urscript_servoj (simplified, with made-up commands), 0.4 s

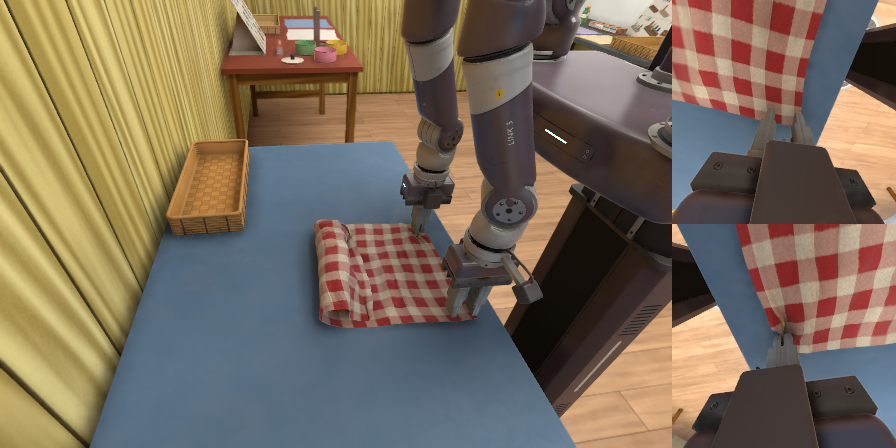R joints -23 42 64 97 1 -23 -68, 226 -121 14, 1 0 -100, 100 0 1, 2. L joints -27 35 69 97 2 -22 -64, 221 111 26, 2 0 -100, -100 -1 -2, 26. Torso joints 835. Base. Camera 491 468 509, -11 -77 -63, -99 12 3
right: servoj([-0.3988, 0.7250, 1.1217, 1.6918, 0.0157, -0.4071, -1.1913])
right: rq_move(250)
left: servoj([-0.4730, 0.6165, 1.2008, 1.6871, 0.0371, -0.3817, -1.1235])
left: rq_move(185)
set_torso([0.835])
set_base([0.000, 0.000, 0.0000])

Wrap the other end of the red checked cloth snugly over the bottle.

right: servoj([-0.3977, 0.7297, 1.1222, 1.6873, 0.0139, -0.4077, -1.1907])
right: rq_move(255)
left: servoj([-0.4922, 0.6459, 1.2081, 1.6605, 0.0364, -0.3913, -1.1037])
